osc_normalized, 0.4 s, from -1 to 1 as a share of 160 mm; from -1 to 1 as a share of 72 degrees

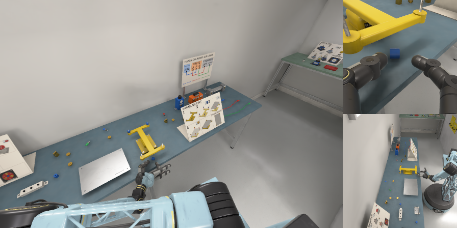R 491 109 37, 78 -57 -27, -59 -81 1, 38, tips 0 -32 176, 30 124 157, 0 29 178, -30 122 159. Base. Camera 16 170 929, 68 -30 -67, -40 -92 0

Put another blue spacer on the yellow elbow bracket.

[0.086, 0.000, -0.079, 0.000, 0.000, 0.000, 0.53, 0.000, 0.007, -0.003, 0.000, 0.000, 0.000, 0.000, -0.008, 0.000, 0.000, -0.007, 0.007, 0.000, 0.000, 0.000]
